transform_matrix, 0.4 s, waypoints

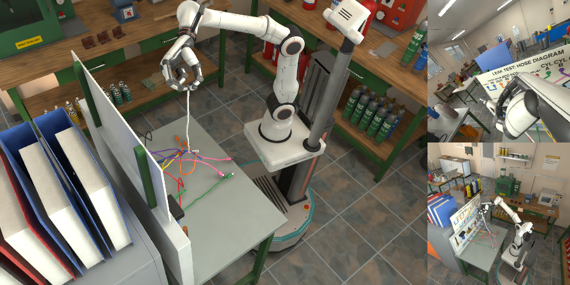R 557 163 671, -13 87 -48, 99 15 0, 0, tips 24 58 155, 26 77 156, 10 64 89, -15 61 80, -31 60 72. Base. Camera 831 953 1409, -26 -58 -77, -92 39 1
matrix: -0.067 0.989 -0.131 0.557 0.477 0.147 0.867 0.163 0.876 -0.005 -0.481 0.671; gripper: 0.000; thumb: 0.024 0.058 0.155; index: 0.026 0.077 0.156; middle: 0.010 0.064 0.089; ring: -0.015 0.061 0.080; little: -0.031 0.060 0.072
base: 0.000 0.000 0.000

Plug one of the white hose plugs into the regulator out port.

matrix: -0.067 0.991 -0.119 0.590 0.473 0.137 0.870 0.214 0.878 0.002 -0.478 0.681; thumb: 0.026 0.072 0.147; index: 0.029 0.064 0.148; middle: 0.009 0.064 0.090; ring: -0.015 0.062 0.079; little: -0.030 0.059 0.073
